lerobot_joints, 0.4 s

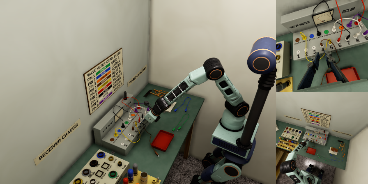R joints -52 32 -19 112 -39 13 69, 540 284 154, 54 4 -84, 10 -99 1, 23. Torso joints 380. Base. Camera -104 1265 1226, 47 -68 -56, -83 -56 0
{"j1.pos": -52.4, "j2.pos": 31.8, "j3.pos": -18.7, "j4.pos": 112.2, "j5.pos": -38.9, "j6.pos": 12.5, "j7.pos": 69.0, "grip.pos": 17, "t1.pos": 380.1, "forward.pos": 0.0, "left.pos": 0.0, "turn_left.pos": 0.0}

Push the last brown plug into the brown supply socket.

{"j1.pos": -31.7, "j2.pos": 28.4, "j3.pos": 6.0, "j4.pos": 99.9, "j5.pos": -17.5, "j6.pos": 40.4, "j7.pos": 42.5, "grip.pos": 17, "t1.pos": 378.9, "forward.pos": -0.1, "left.pos": 0.1, "turn_left.pos": 0.0}
